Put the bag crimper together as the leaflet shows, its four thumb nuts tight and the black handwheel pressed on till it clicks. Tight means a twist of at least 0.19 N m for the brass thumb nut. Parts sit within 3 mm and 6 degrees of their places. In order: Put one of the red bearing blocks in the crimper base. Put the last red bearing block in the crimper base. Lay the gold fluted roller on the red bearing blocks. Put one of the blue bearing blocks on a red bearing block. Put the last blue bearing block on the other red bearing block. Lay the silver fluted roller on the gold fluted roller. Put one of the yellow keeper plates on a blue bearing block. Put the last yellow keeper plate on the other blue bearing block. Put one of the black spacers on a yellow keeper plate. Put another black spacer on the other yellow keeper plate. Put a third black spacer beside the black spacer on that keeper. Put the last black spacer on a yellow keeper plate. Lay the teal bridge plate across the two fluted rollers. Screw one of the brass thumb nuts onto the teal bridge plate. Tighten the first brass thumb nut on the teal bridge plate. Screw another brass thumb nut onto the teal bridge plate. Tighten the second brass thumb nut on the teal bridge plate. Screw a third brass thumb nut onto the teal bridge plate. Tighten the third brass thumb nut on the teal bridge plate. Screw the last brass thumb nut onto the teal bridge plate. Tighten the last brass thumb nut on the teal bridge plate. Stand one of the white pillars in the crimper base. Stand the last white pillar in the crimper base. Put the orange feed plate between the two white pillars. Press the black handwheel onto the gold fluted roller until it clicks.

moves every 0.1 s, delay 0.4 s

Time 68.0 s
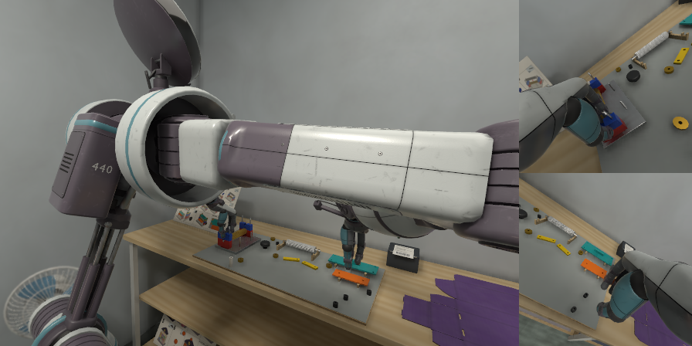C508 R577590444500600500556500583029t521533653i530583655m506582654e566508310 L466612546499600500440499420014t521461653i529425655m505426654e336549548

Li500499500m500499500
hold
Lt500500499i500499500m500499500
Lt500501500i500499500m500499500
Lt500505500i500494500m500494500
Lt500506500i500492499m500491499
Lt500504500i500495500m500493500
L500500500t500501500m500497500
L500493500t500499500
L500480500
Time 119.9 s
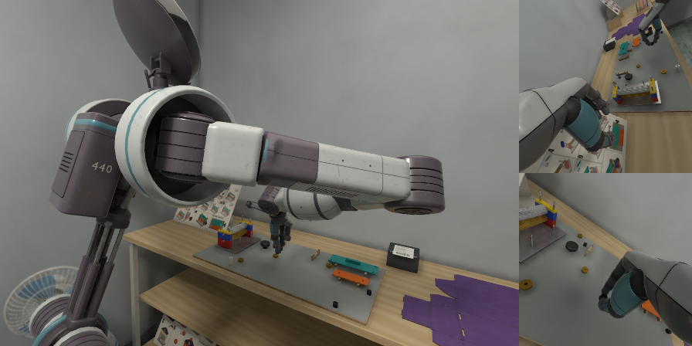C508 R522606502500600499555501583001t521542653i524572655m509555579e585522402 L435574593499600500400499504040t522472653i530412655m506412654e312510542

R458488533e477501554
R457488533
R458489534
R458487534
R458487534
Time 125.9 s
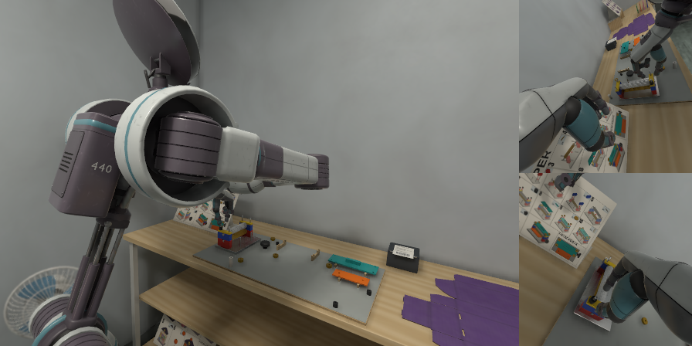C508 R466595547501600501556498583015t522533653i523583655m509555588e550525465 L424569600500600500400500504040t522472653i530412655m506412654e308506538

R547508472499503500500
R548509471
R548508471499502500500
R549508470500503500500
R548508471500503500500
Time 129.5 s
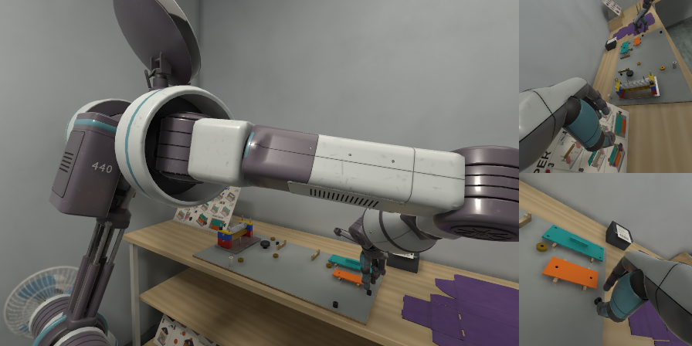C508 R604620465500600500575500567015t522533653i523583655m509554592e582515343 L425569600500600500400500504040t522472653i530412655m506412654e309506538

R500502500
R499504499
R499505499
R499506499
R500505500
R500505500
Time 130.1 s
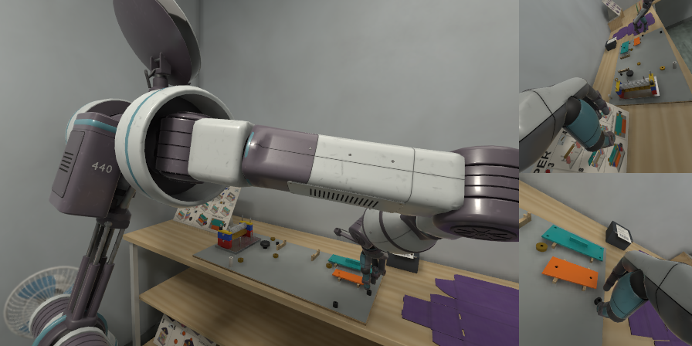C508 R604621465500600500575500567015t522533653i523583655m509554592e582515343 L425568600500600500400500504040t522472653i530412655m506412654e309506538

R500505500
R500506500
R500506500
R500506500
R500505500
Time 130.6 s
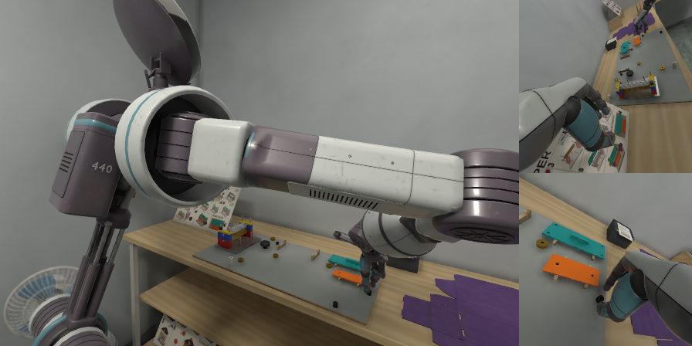C508 R604623465500600500575500566015t522533653i523583655m509554592e582516344 L425568600500600500400500504040t522472653i530412655m506412654e309506538

R500505500
R500505500
R500506500
R500506500
R500500500
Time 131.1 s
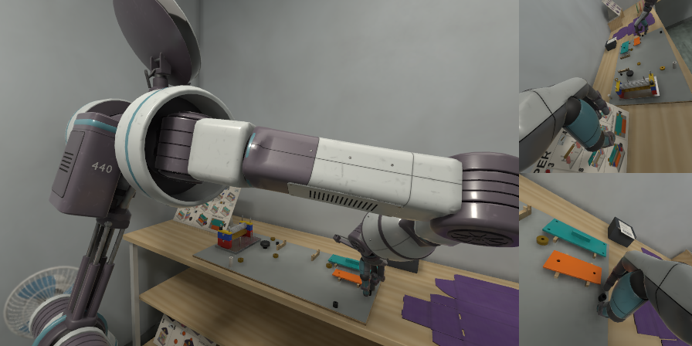C508 R604626465500600500575500567015t522533653i523583655m509554592e582518345 L425568600500600500400500504040t522472653i530412655m506412654e309506538

hold
R500500500
hold
hold
hold
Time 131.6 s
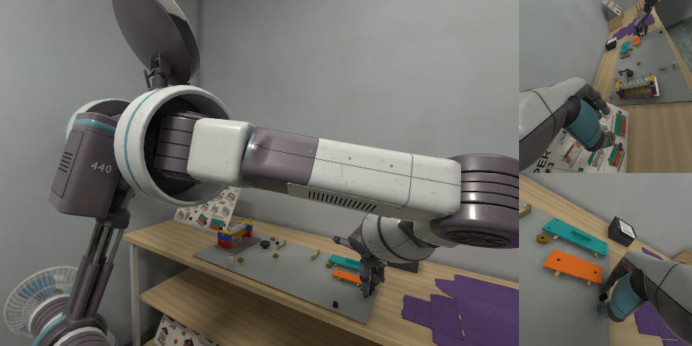C508 R604627465500600500575500567014t522534653i523583655m509554592e583518345 L424569600500600500400500504040t522472653i530412655m506412654e309506538

Rt500502500i500498500
Rt500505500i500495500
hold
Rt500504500i501495500
Rt500504500i501495500
Rt500504500i501495500
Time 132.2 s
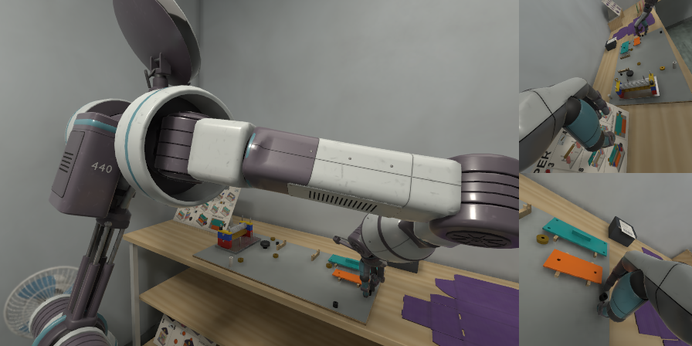C508 R604627465500600500575500567012t522535653i523581655m509554592e583518345 L425568600500600500400500504040t522472653i530412655m506412654e309506538

Rt499504500i500494500
Rt499504500i500494500
Rt500502499i500496499
R500501499t501506498i501493497m500500498
Rt502511496i502489495m500499496
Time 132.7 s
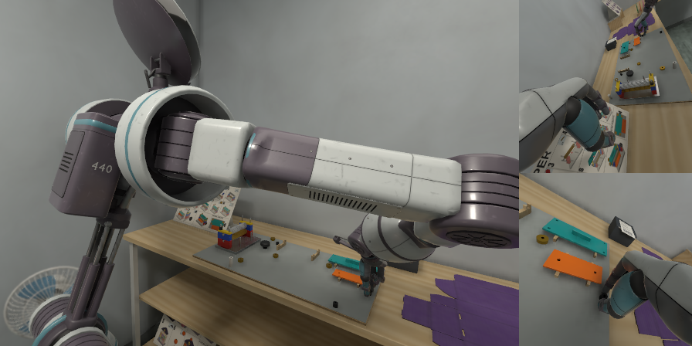C508 R604627465500600500575500567003t522541653i524575655m509554592e583518345 L425568600500600500400500504040t522472653i530412655m506412654e309506538

Ri502489496
R499496501t501511497i502489497m500500496
R498485503m500500496
R493475508500499500500m500500496
R481475519m500500496
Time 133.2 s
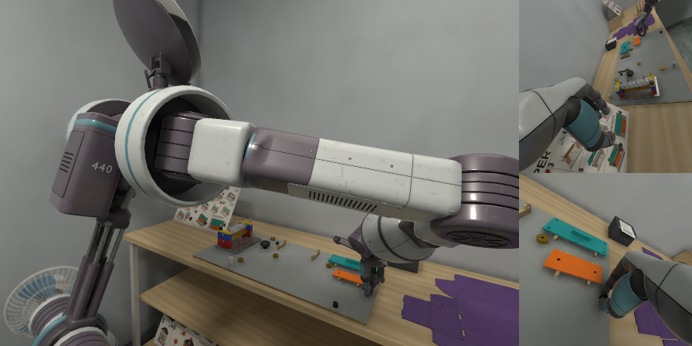C508 R604627465500600500575500567001t522542653i524573654m509554589e582518345 L425569600500600500400500504040t522472653i530412655m506412654e309506538

R470480530500498500500
R464486537500497500500m500500496e509498531
R464490538
R463492539500498500500
R463492538500498501500m500501498
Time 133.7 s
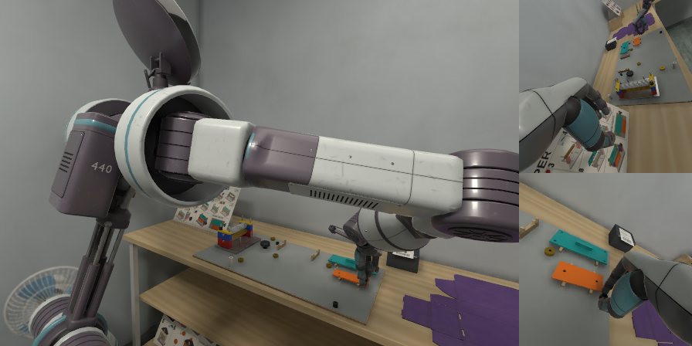C508 R597617472500600501574500568001t522543653i524573655m509554583e583516348 L424568600500600500400500504040t522472653i530412655m506412654e309506538

R463492537500497500500
R463492537500497500500e504502543
R463492538500497500500e503500544
R463491539
R463492538500498500500
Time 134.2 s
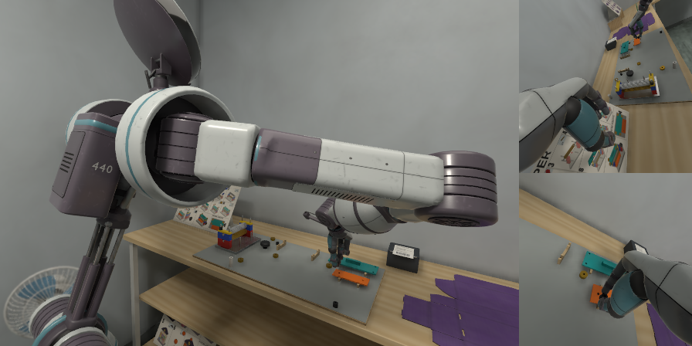C508 R575612494500600501570500571001t522543653i524573655m509555579e587518367 L425568600500600500400500504040t522472653i530412655m506412654e309506538

R463492537500497500500
R463492537
R463491538500498500500e493500549
R463492538500497500500e491498549
R463491539500497500500
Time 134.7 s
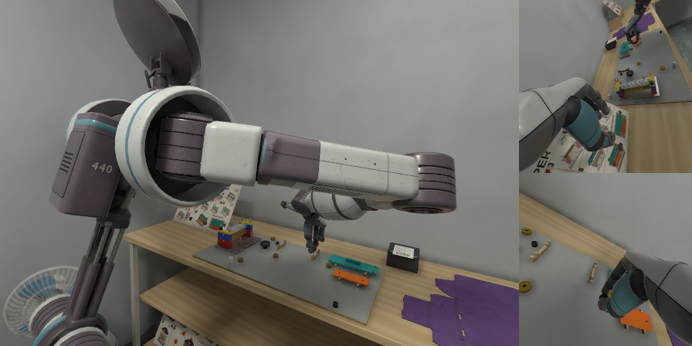C508 R558608511500600500567500574001t522543653i524573655m509555579e587519391 L425569600500600500400500504040t522472653i530412655m506412654e309506538

R462493538
R463492538500498500500
R463491537501497500500
R463491537
R463492538500498500500
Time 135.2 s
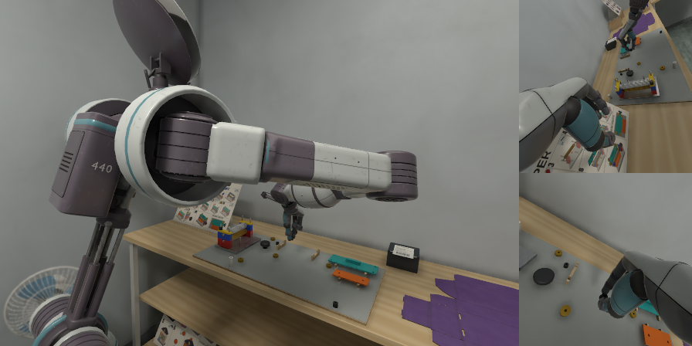C508 R538604531499600500564500576001t522543653i524573655m509555579e581520416 L424569600500600500400500504040t522472653i530412655m506412654e309506538

R463492538500497500500
R463492538
R463492538501498499500
R463491538501497500500
R463491537501497500500
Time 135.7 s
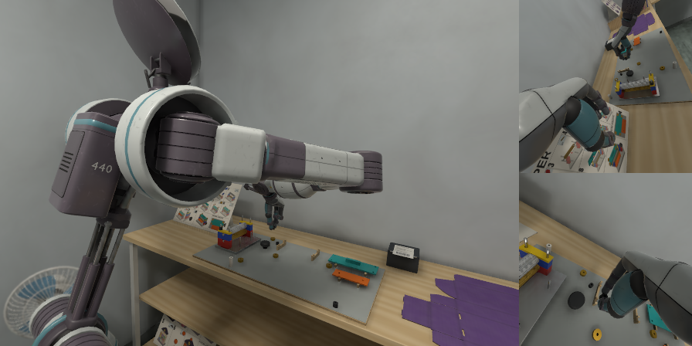C508 R518599551499600500561501579001t522543653i524573655m509555579e571520439 L425568600500600500400500504040t522472653i530412655m506412654e309506538

R463491537
R463492538500498500500
R463492538500497500500
R466495535
R475503526
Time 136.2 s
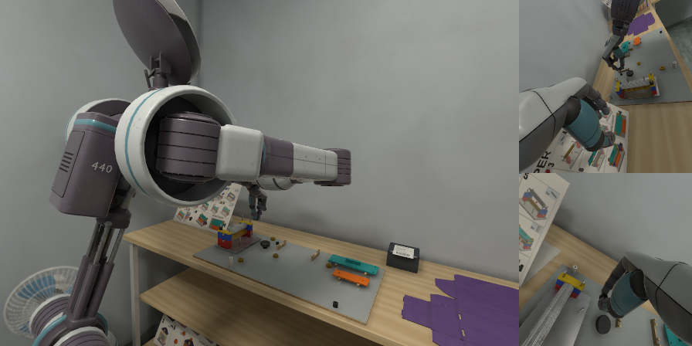C508 R496595573499600500558500582001t522543653i524573655m509555579e556520460 L425568600499600500400499504040t522472653i530412655m506412654e309506538

R485508515501499500500
R495507506
hold
R501500499501500500500
hold
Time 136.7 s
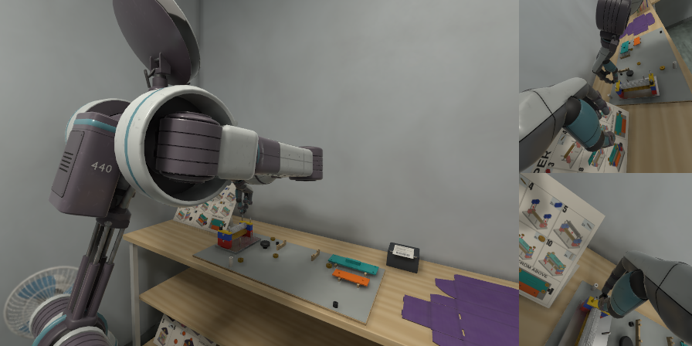C508 R483595586499600499555501583001t522543653i524573655m509555579e540521474 L424569600500600500400500504040t522472653i530412655m506412654e309506538

hold
R500501500501500499500
R500502500502500499500
R500502500503500498500
R500502499
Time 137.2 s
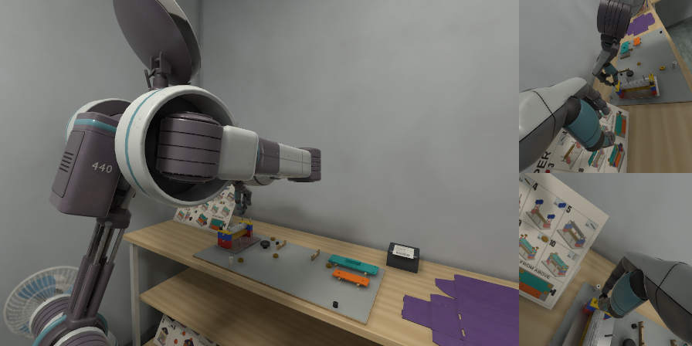C508 R483595586499600500555500584001t522543653i524573655m509555579e540521474 L425568600500600500400500504040t522472653i530412655m506412654e309506538

R500503499
R500505500
R500506500
R500506500
R500506500
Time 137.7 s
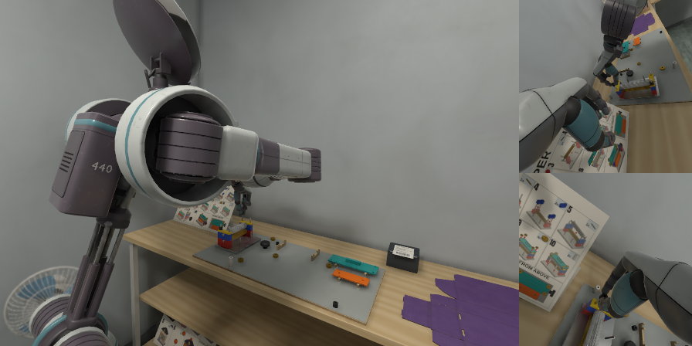C508 R483596586502600503555496584001t522543653i524573655m509555579e540521474 L425568600500600500400500504040t522472653i530412655m506412654e309506538

R500506500
R500505500
R500505500
R500506500
R500506500
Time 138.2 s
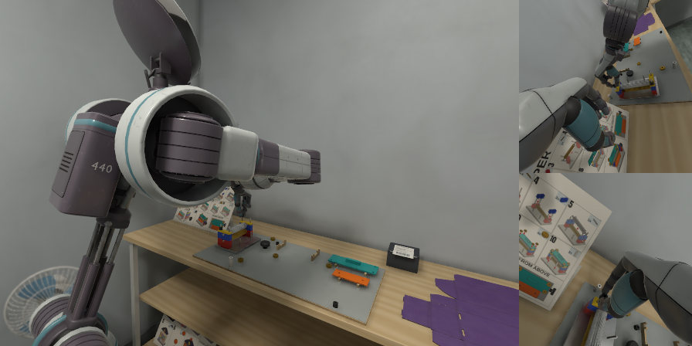C508 R483600586502600503555496584001t522543653i524573655m509555579e540523474 L425568600500600500400500504040t522472653i530412655m506412654e309506538

R500506500
R500506500
R500506500
R500506500
R500506500
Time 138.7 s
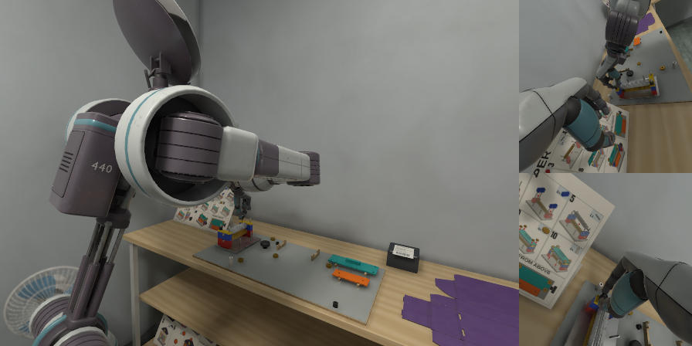C508 R483602586502600503555496584001t522543653i524573655m509555579e539525474 L425568600500600500400500504040t522472653i530412655m506412654e309506538

R500505500
R500503500
hold
R500500500
hold
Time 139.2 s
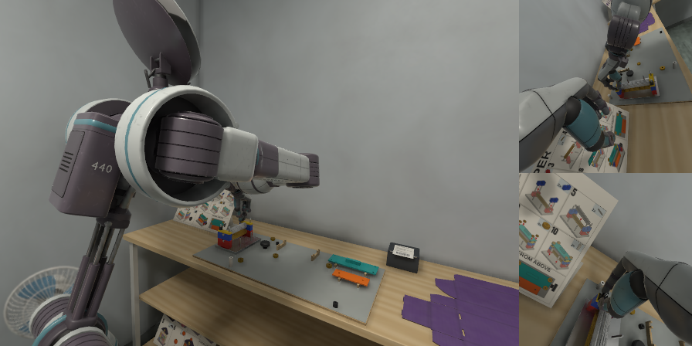C508 R483605586502600503555496584001t522543653i524573655m509555579e539526474 L425568600500600500400500504040t522472653i530412655m506412654e309506538

Rt502510497m500501499
R500501500
hold
hold
Rt501509498i501490497
Rt500504499i500495499
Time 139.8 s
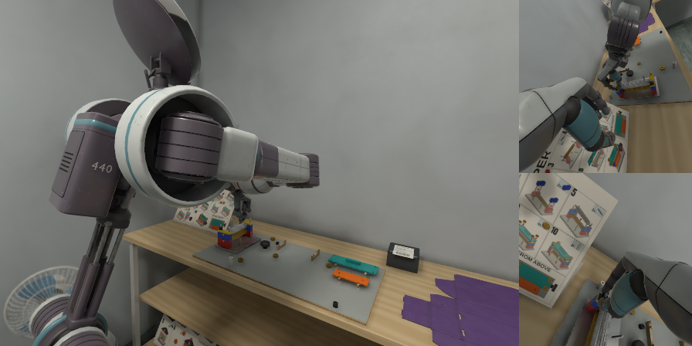C508 R483605586502600503555496584001t522543653i524573655m509556579e539526474 L425569600500600500400500504040t522472653i530412655m506412654e309506538

Rt500499500i500501500
hold
Rt500499500
Rt500499500i500501500
Rt500498500i500502500
Rt500494500i499507500m500500502
Rt500493500i499507500
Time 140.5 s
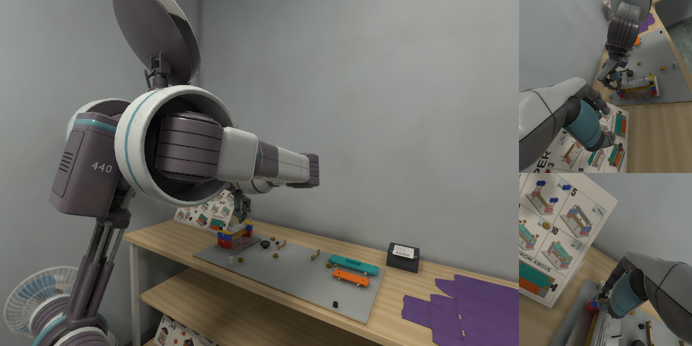C508 R483605586502600503555496584004t522541653i524575655m509556578e539526474 L425569600500600500400500504040t522472653i530412655m506412654e309506538

Rt499495500m500498509
Rm500498509
Rm500498509
Rm500499505
R500491500m499500503
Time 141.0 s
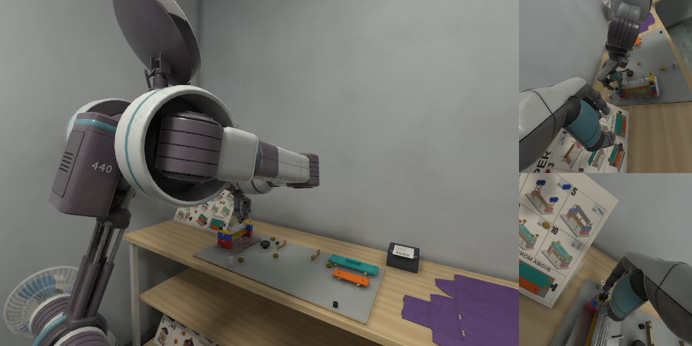C508 R483605586502600503555496584014t522534653i523582655m509555582e539526474 L425568600500600500400500504040t522472653i530412655m506412654e309506538

R500479500m499501502
R506469497m500501502
R515468493m500501502
R526481488
R535502484499500501500
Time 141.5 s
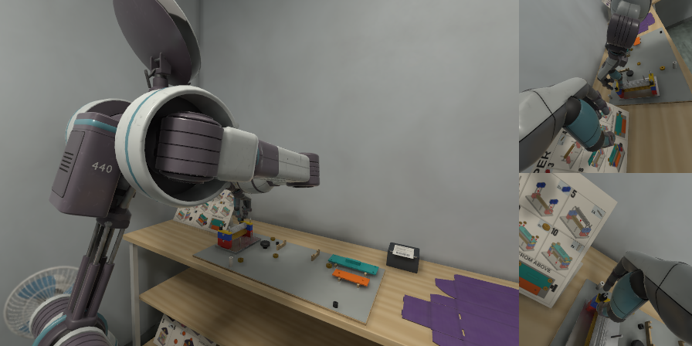C508 R483601586502600503555496584014t521534653i523583655m508554591e539524474 L425568600500600500400500504040t522472653i530412655m506412654e309506538

R541518481
R542522481
R541521482499500500500
R540521481
R540521481499500501500
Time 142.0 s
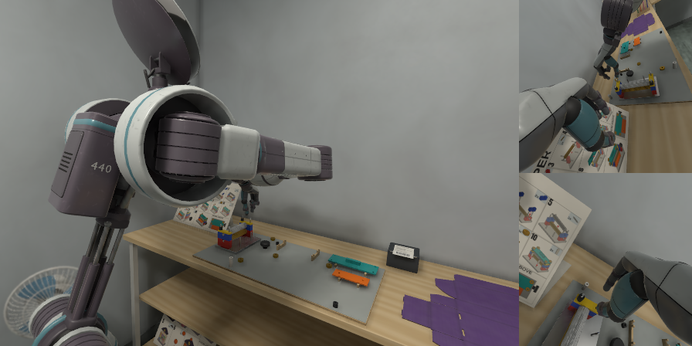C508 R497596580501600503555497584014t521534653i523583655m508554593e551520465 L424569600500600500400500504040t522472653i530412655m506412654e309506538

R541521481499501501500
R539524482499501501500
R536528484
R526529488499500500500
R513526494
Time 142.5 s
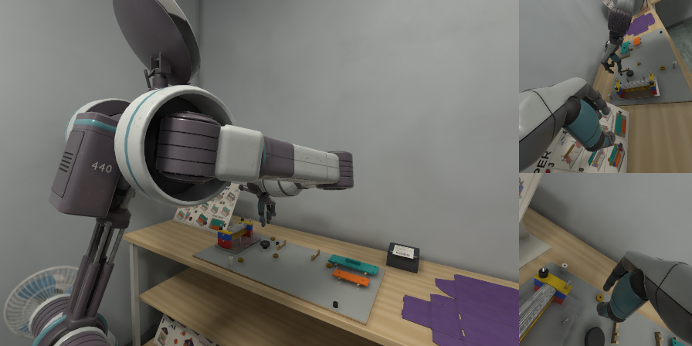C508 R518607570500600501555499583014t521534653i523583655m508554593e562523451 L424568600500600500400500504040t522472653i530412655m506412654e309506538

R503517498
hold
hold
hold
hold
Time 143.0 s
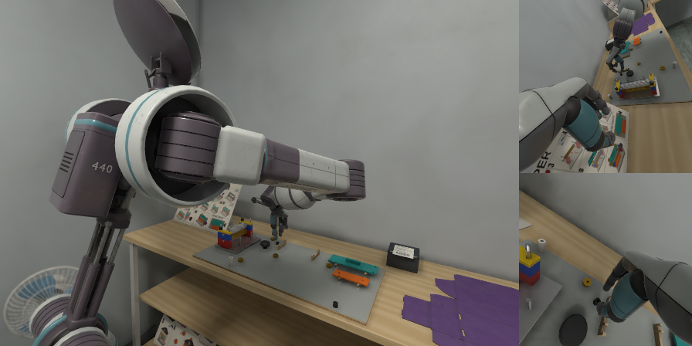C508 R529620565500600500555500583014t521534653i523583655m508554593e566529445 L425569600500600500400500504040t522472653i530412655m506412654e309506538

R500502500
R500504500
R500506500
R500506500500500501500
R500506499
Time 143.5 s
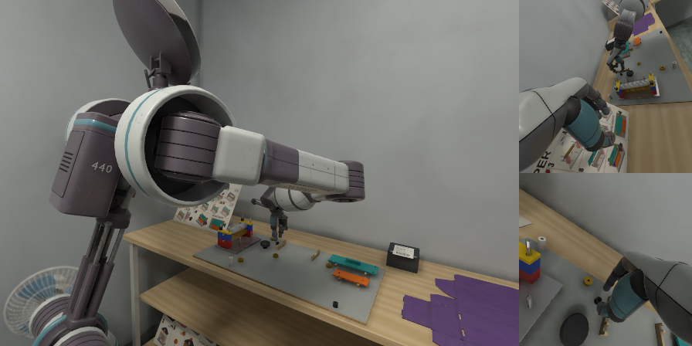C508 R530620565500600500555500583014t521534653i523583655m508554593e566529445 L425568600500600500400500504040t522472653i530412655m506412654e309506538

R500505499
R499505500
R499506501
R500506500
R500506500
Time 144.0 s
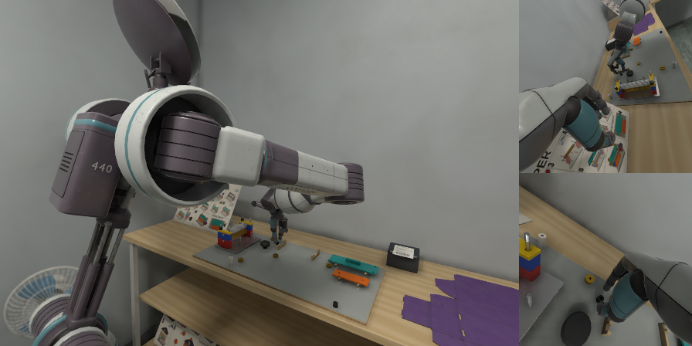C508 R530624565499600500555500583014t521534653i523583655m508554593e565531444 L425568600500600500400500504040t522472653i530412655m506412654e309506538

R501505500
R500506500
R500506500
R500506500
R500500500
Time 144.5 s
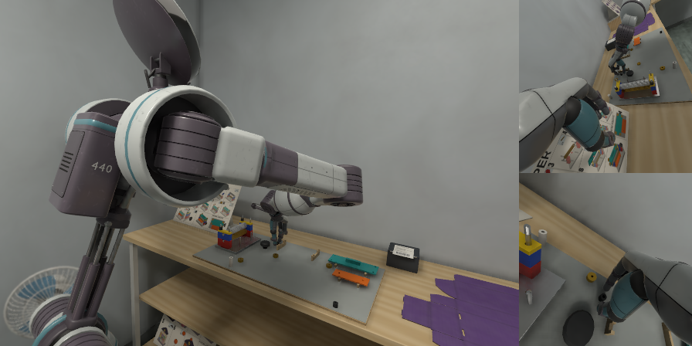C508 R529627565499600500555500583014t521534653i523583655m508554593e565533445 L425568600500600500400500504040t522472653i530412655m506412654e309506538

hold
R500500500
hold
hold
hold
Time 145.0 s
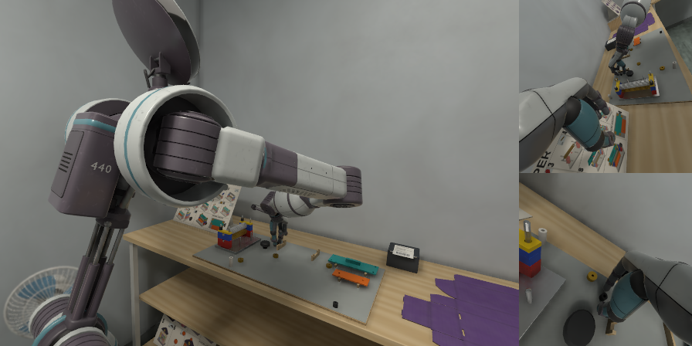C508 R529627565499600500555500583014t521534653i523582655m508555593e565533445 L425569600500600500400500504040t522472653i530412655m506412654e309506538

Rt500503500i500495499
Rt500504501i500494500
Rt500504500
Rt500504500i501496500
Rt500505500i501494500
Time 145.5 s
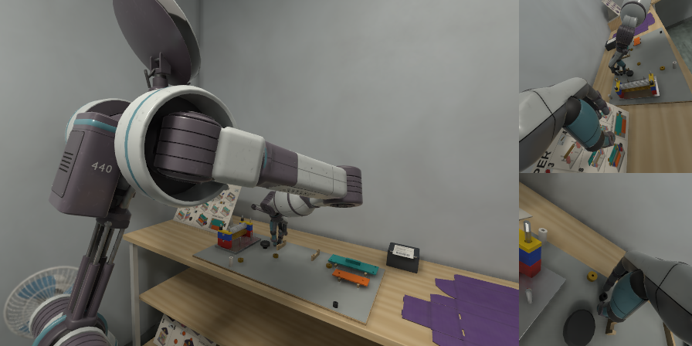C508 R529627565499600500555500583014t521534653i523582655m508555593e565533445 L425568600500600500400500504040t522472653i530412655m506412654e309506538

Ri501494500
Rt500504500i501494500
Rt500501499i500497499
Rt500505498i500494498m500500499
Rt501510497i501490497m500499496
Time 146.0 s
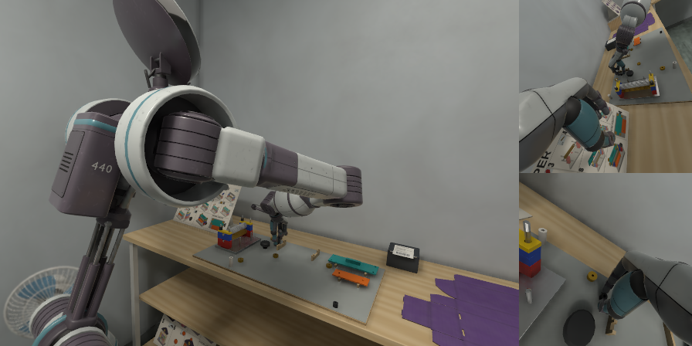C508 R529627565499600500555500583003t522541654i524574656m508555593e565533445 L425568600500600500400500504040t522472653i530412655m506412654e309506538

Rt501513496i502488496
Rm500500496
R498494501i502488496m500500496
R495483502m500500496
R486473506m500500496
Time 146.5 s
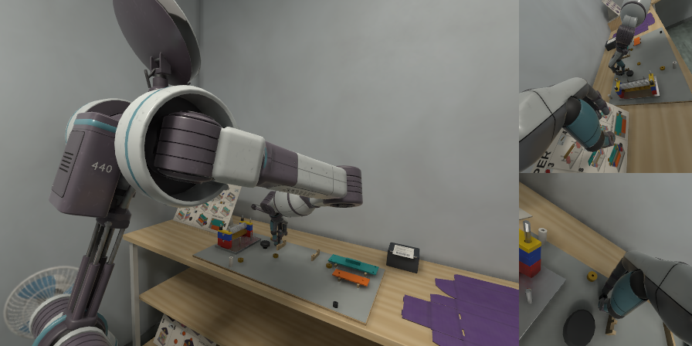C508 R529627565499600500555500583001t521542653i524572655m508554590e565533445 L425568600500600500400500504040t522472653i530412655m506412654e309506538

R475469510
R467468514t502511497m500500496
R464468515
R463468515m500500496
R463469515
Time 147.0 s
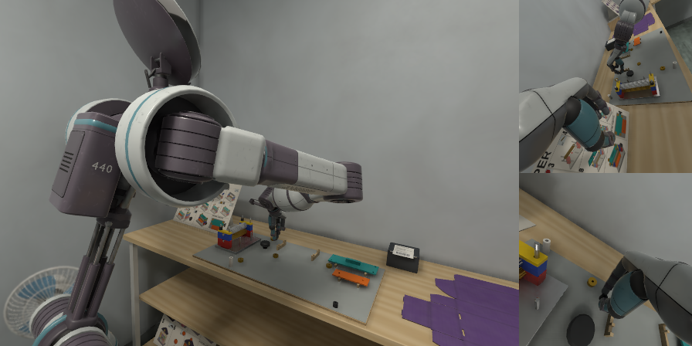C508 R522616568499600501555500583000t521542653i524572655m508554584e564529447 L425568600500600500400500504040t522472653i530412655m506412654e309506538

R463469515t503512497m500501498
R464469516
R468477513
R476490510
R486500506
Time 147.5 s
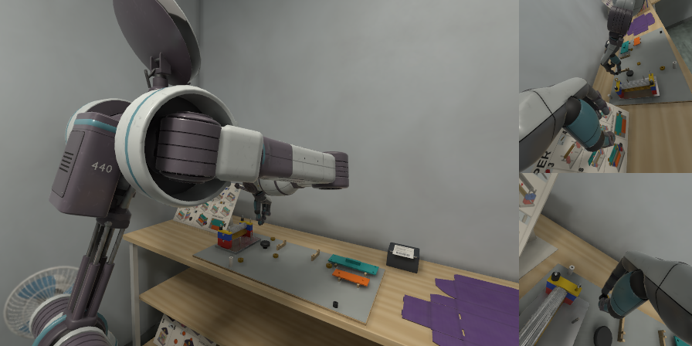C508 R505601575499600500555500583001t521542653i524572655m509555580e556521459 L425569600500600500400500504040t522472653i530412655m506412654e309506538

hold
hold
R500500500
R499500500
R499500500501500499500
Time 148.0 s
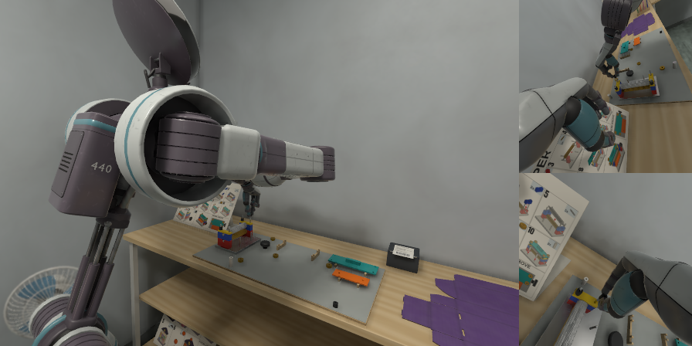C508 R494595579499600500555500583001t521542653i524572655m509555579e549519466 L424569600500600500400500504040t522472653i530412655m506412654e309506538

R500501500502500499500
R501501500502500499500
R501501500503500499500
R500501501
R499503500
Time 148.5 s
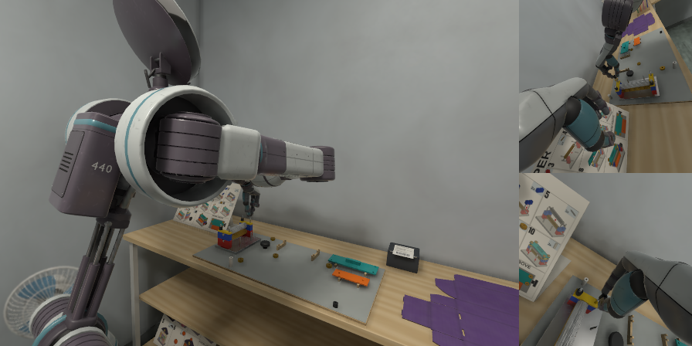C508 R494596579500600502555498583001t521542653i524572655m509555579e550519466 L424569600500600500400500504040t522472653i530412655m506412654e309506538

R499503500
R499504500
R500505500
R500506500
R500506500
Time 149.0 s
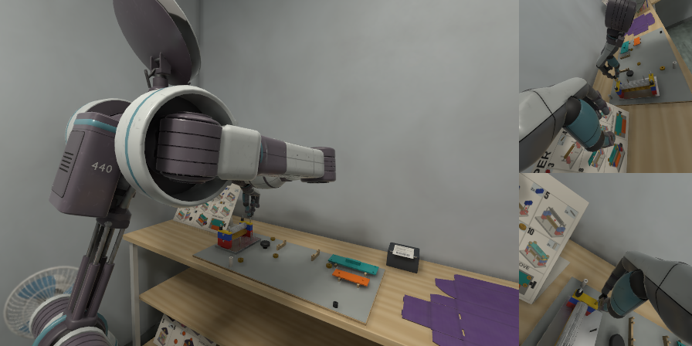C508 R494597579501600504555496583001t521542653i524572655m509555579e550520466 L425568600500600500400500504040t522472653i530412655m506412654e309506538

R500506500
R500506500
R500506500
R500506500
R501506500
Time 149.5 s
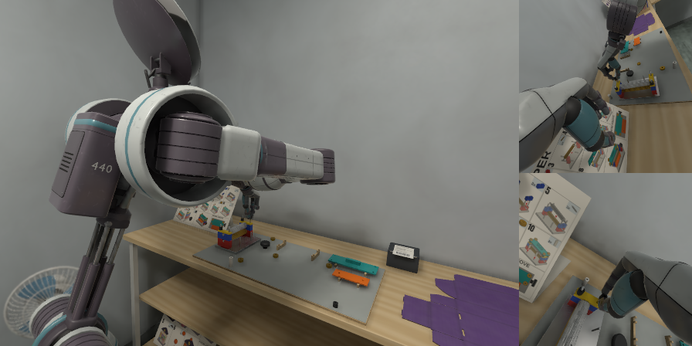C508 R494599579501600504555496583001t521542653i524572655m509555579e549521466 L425568600500600500400500504040t522472653i530412655m506412654e309506538

R500506500
R500505500
R500505500
R500505500
R500505500
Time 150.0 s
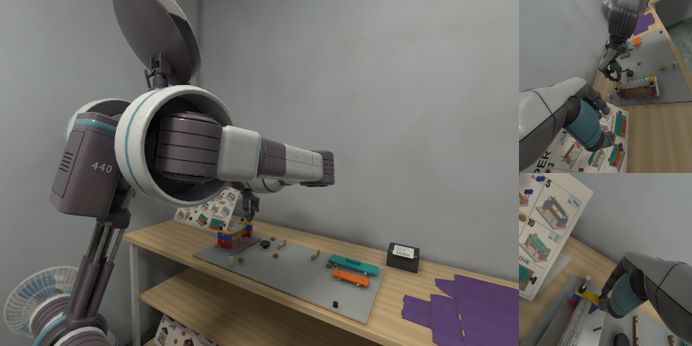C508 R494603579501600504555496583001t521542653i524572655m509555579e549523466 L425568600500600500400500504040t522472653i530412655m506412654e309506538

R500505500
R500504500
R500503500
hold
R500500500
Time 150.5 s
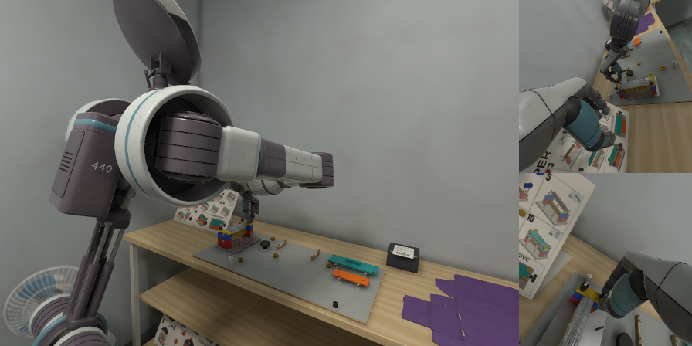C508 R494605579501600504555496583001t521542653i524572655m509555579e549525466 L425568600500600500400500504040t522472653i530412655m506412654e309506538

hold
hold
R500501500
hold
hold
Rt502510497i502489496m500501499
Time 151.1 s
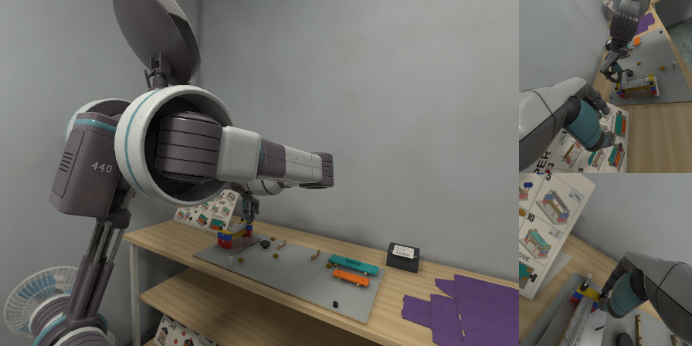C508 R494605579501600504555496583001t521542653i524572655m509555579e549525466 L425569600500600500400500504040t522472653i530412655m506412654e309506538

Rt501505499i501495499
Rt500499500i500501500m500499500
Rm500499501
Rt500499500i500501500
Rt500499500
Rt500498500i499502500
Rt501494500i499507500m500500502
Rt500492500i498509499m500499506
Rt500494500m500499505
Rt500498500i500503500m500497506
Ri500501500m500500507
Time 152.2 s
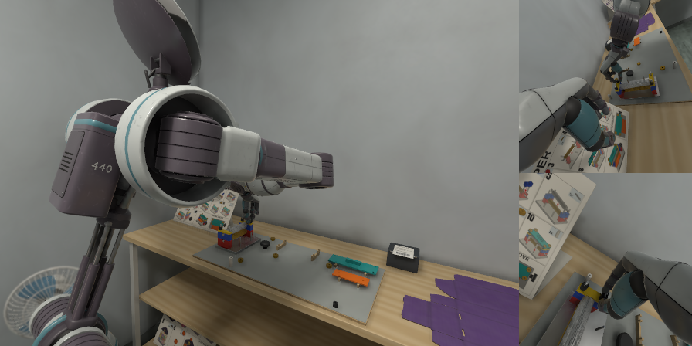C508 R494605579501600504555496583005t521539653i524575655m509555580e549525466 L425568600500600500400500504040t522472653i530412655m506412654e309506538

Rt500501500
R501491498m500502505
R503479494500499500500
R510478482
R518489465499498500500
